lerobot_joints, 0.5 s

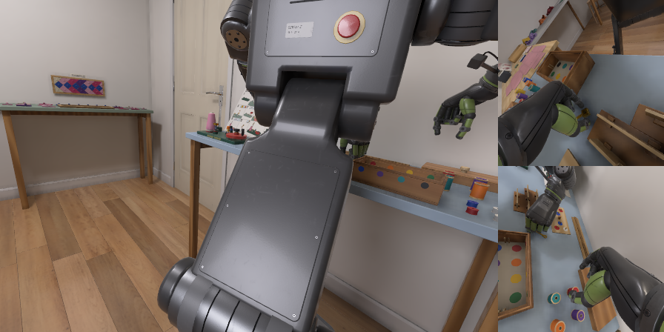R joints 114 98 -117 132 86 -53 -1, 348 -313 964, 0 0 -100, 81 58 0, 33, tips 16 14 124, 15 80 125, 6 44 74, -10 40 66, -21 40 59. L joints 55 10 -73 81 90 -82 -74, 356 -65 817, 0 0 -100, 74 67 0, 13, tips 15 -26 124, 15 -66 125, 7 -43 74, -10 -40 66, -21 -39 59. Torso joints 424. Base. Camera -509 -123 1005, 85 44 -28, 48 -87 9
{"right_j1.pos": 114.2, "right_j2.pos": 98.2, "right_j3.pos": -117.2, "right_j4.pos": 132.5, "right_j5.pos": 85.6, "right_j6.pos": -52.9, "right_j7.pos": -0.5, "right_grip.pos": 34, "right_thumb_x.pos": 15.5, "right_thumb_y.pos": 13.7, "right_thumb_z.pos": 124.1, "right_index_x.pos": 15.5, "right_index_y.pos": 79.8, "right_index_z.pos": 125.5, "right_middle_x.pos": 6.0, "right_middle_y.pos": 43.6, "right_middle_z.pos": 74.2, "right_ring_x.pos": -9.9, "right_ring_y.pos": 39.9, "right_ring_z.pos": 65.8, "right_little_x.pos": -21.1, "right_little_y.pos": 39.5, "right_little_z.pos": 59.3, "left_j1.pos": 55.0, "left_j2.pos": 9.9, "left_j3.pos": -72.6, "left_j4.pos": 81.3, "left_j5.pos": 89.8, "left_j6.pos": -82.4, "left_j7.pos": -74.2, "left_grip.pos": 14, "left_thumb_x.pos": 15.2, "left_thumb_y.pos": -26.4, "left_thumb_z.pos": 124.2, "left_index_x.pos": 15.2, "left_index_y.pos": -66.4, "left_index_z.pos": 125.2, "left_middle_x.pos": 6.7, "left_middle_y.pos": -43.2, "left_middle_z.pos": 73.7, "left_ring_x.pos": -9.9, "left_ring_y.pos": -39.7, "left_ring_z.pos": 65.9, "left_little_x.pos": -21.1, "left_little_y.pos": -39.0, "left_little_z.pos": 59.3, "t1.pos": 423.6, "forward.pos": 0.0, "left.pos": 0.0, "turn_left.pos": 0.0}

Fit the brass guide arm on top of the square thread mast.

{"right_j1.pos": 114.2, "right_j2.pos": 98.1, "right_j3.pos": -117.2, "right_j4.pos": 132.5, "right_j5.pos": 85.6, "right_j6.pos": -52.9, "right_j7.pos": -0.5, "right_grip.pos": 34, "right_thumb_x.pos": 15.6, "right_thumb_y.pos": 13.8, "right_thumb_z.pos": 124.1, "right_index_x.pos": 15.5, "right_index_y.pos": 80.2, "right_index_z.pos": 125.5, "right_middle_x.pos": 6.5, "right_middle_y.pos": 43.2, "right_middle_z.pos": 74.1, "right_ring_x.pos": -10.0, "right_ring_y.pos": 40.7, "right_ring_z.pos": 65.2, "right_little_x.pos": -20.8, "right_little_y.pos": 39.6, "right_little_z.pos": 59.4, "left_j1.pos": 54.8, "left_j2.pos": 9.8, "left_j3.pos": -72.6, "left_j4.pos": 81.0, "left_j5.pos": 89.6, "left_j6.pos": -82.3, "left_j7.pos": -74.4, "left_grip.pos": 13, "left_thumb_x.pos": 15.2, "left_thumb_y.pos": -26.9, "left_thumb_z.pos": 124.2, "left_index_x.pos": 15.3, "left_index_y.pos": -66.5, "left_index_z.pos": 125.2, "left_middle_x.pos": 6.6, "left_middle_y.pos": -43.2, "left_middle_z.pos": 73.8, "left_ring_x.pos": -9.9, "left_ring_y.pos": -39.6, "left_ring_z.pos": 65.9, "left_little_x.pos": -21.3, "left_little_y.pos": -39.1, "left_little_z.pos": 58.4, "t1.pos": 423.6, "forward.pos": 0.0, "left.pos": 0.1, "turn_left.pos": 0.0}
